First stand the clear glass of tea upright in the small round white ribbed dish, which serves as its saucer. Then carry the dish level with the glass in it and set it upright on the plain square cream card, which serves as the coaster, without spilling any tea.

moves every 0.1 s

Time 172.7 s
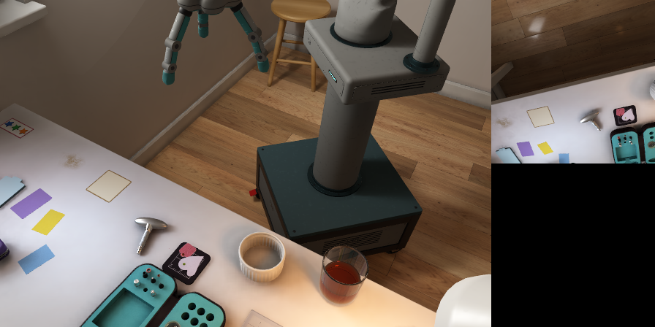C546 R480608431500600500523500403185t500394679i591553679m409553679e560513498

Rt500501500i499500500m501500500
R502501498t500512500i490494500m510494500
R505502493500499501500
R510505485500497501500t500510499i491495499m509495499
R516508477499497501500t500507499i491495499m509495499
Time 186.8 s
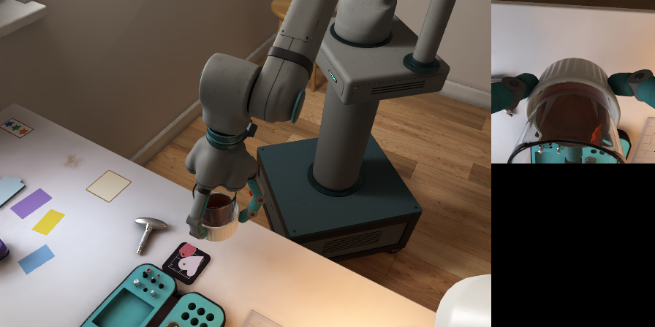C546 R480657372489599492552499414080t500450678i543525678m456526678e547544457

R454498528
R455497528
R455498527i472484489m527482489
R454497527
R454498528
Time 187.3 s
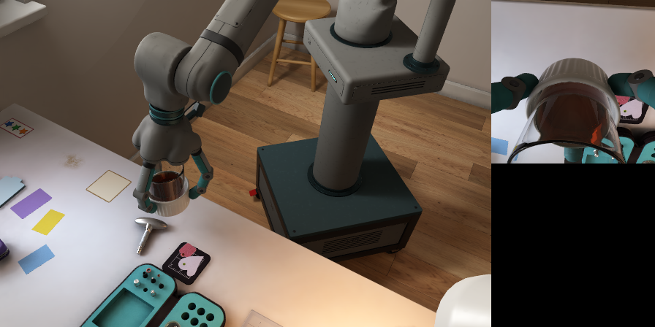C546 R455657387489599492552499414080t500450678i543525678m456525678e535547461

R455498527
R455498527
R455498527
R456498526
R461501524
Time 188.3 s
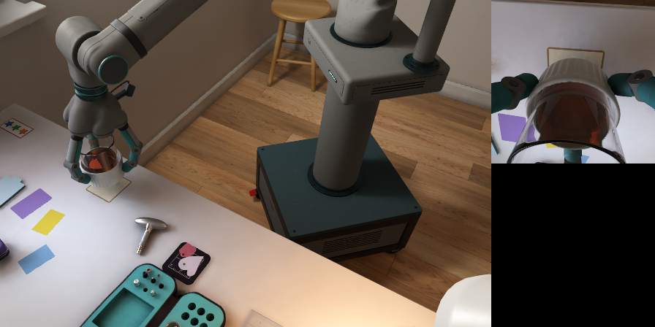C546 R417663410489599492552499414080t500450678i543525678m456525678e515564467

R499503500
hold
hold
hold
R501501500
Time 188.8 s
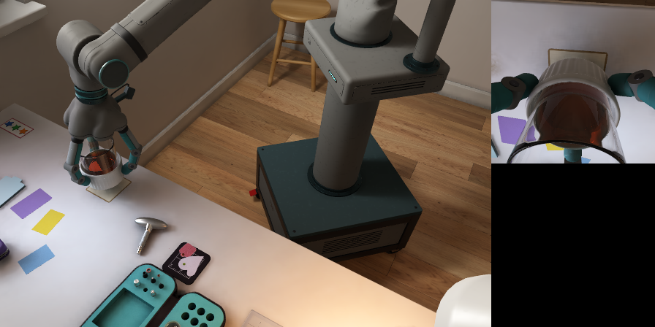C546 R417664410488599492552499414080t500450678i543525678m456525678e514564467

R501504500
R500509500
R500512500
R501512501499500499500
R500509500
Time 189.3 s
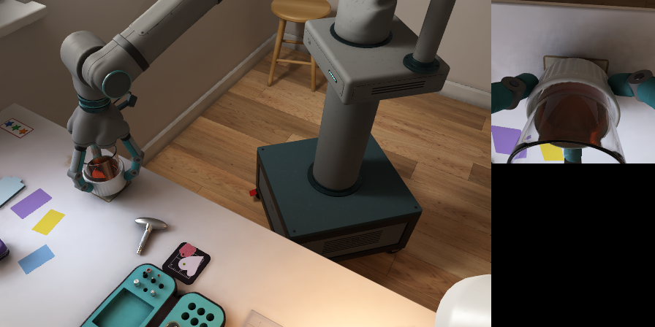C546 R418670410489599492552499414080t500450678i543525678m456525678e514567466

R499506500
R500503500
hold
hold
R500501500t500512497i486491495m515491496
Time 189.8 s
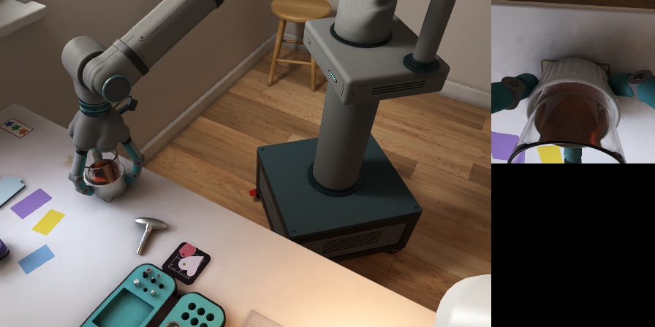C546 R417672410489599491552498414080t500450678i543525678m456525678e513568466

R500500500t500499500i499500500m501500500
R501499500t500498500i502501500m498501500
R501498500t500496500i503502500m497502500
R500494500t500490500i509505500m492505500
R500488501t500483500i514508500m486508500
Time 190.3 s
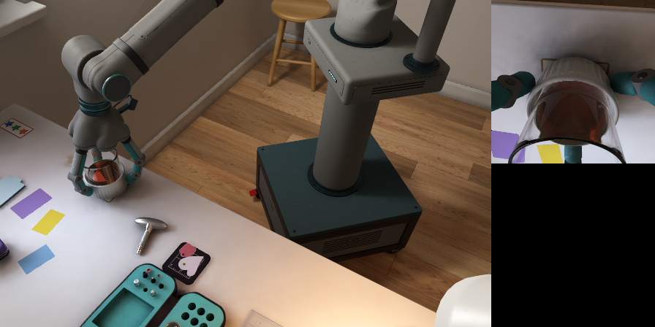C546 R417671409489599491552498414091t500445679i547527679m452528679e513568466

R500478501t500488500i511506500m490506500
R501469500
R501460500
R500455500
R501456501
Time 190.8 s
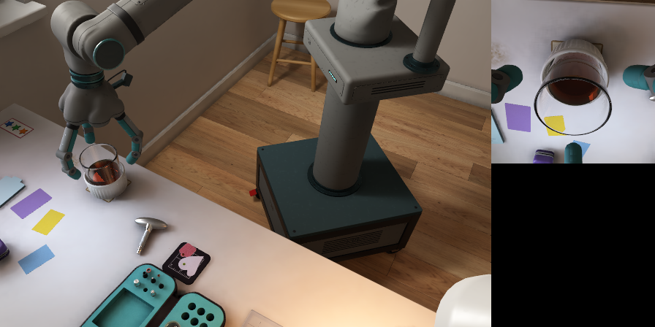C546 R417653409489599491552498414114t500433679i558533679m442534679e516559468

R503462502
R508468505
R513473509
R518477512
R520482514
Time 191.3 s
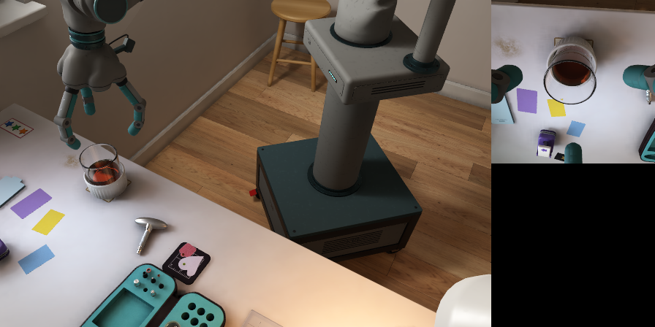C546 R423636413489599491552498414114t500433679i558533679m442534679e522546473

R516487511
R510493507
R505497503
hold
hold
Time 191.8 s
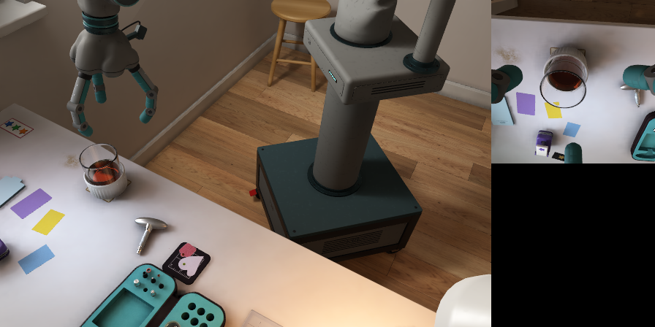C546 R428632417489599491552498414114t500433679i558533679m442534679e526540476

hold
hold
hold
hold
hold
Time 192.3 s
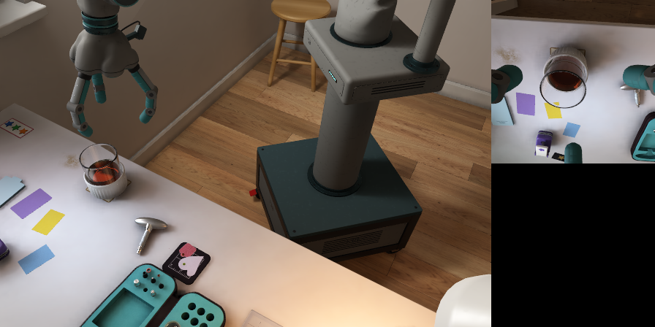C546 R428632417489599491552498414114t500433679i558533679m442534679e526540476

hold
hold
hold
hold
hold
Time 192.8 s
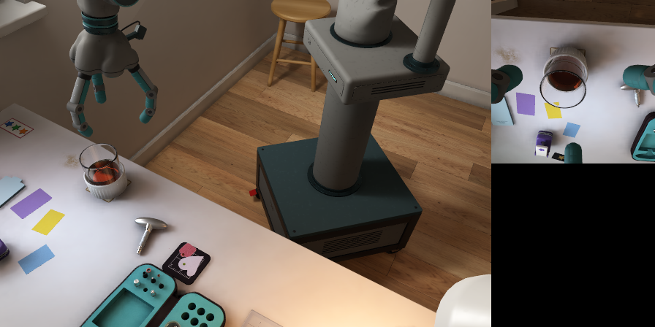C546 R428632417489599491552498414114t500433679i558533679m442534679e526540476

done
